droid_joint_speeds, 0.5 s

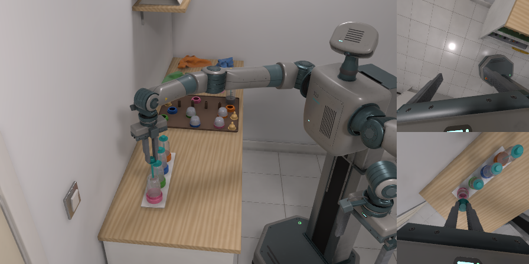R joints 95 6 -86 36 -91 97 -75, 809 -115 227, 0 0 -100, -97 -26 0, 22. L joints 10 104 1 115 108 -94 24, 405 548 291, 0 0 -100, 0 -100 0, 128. Torso joints 742. Base. Camera 1032 979 1111, -29 -77 -57, -94 35 1

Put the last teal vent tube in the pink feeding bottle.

[-0.18, 0.03, -0.04, 0.07, -0.05, -0.18, 0.04, 0.86, 0.01, 0.00, -0.01, 0.00, 0.00, 0.00, 0.00, 0.00, 0.000, 0.000, 0.000, 0.000]
